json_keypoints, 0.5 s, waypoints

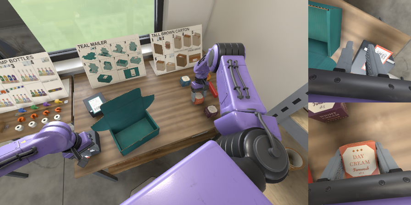R 408 -566 43, -32 10 -94, 31 95 0, 60. L 395 100 152, 0 -17 -99, -3 99 -17, 28. Base. Head -32 54. Camera 113 -40 739, 49 -31 -81, -53 -85 0
{"right": {"points": [447.0, -578.2, 156.0, 395.5, -603.8, 43.3, 420.5, -528.1, 42.9]}, "left": {"points": [394.4, 120.5, 270.2, 394.2, 123.8, 147.8, 395.5, 76.4, 156.0]}, "base": [0.0, 0.0, 0.000], "head": [-0.558, 0.949]}

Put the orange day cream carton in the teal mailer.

{"right": {"points": [433.7, -488.9, 255.9, 379.8, -495.5, 143.3, 419.2, -437.2, 143.0]}, "left": {"points": [393.7, 120.9, 270.0, 393.6, 123.6, 147.8, 394.9, 77.2, 155.8]}}
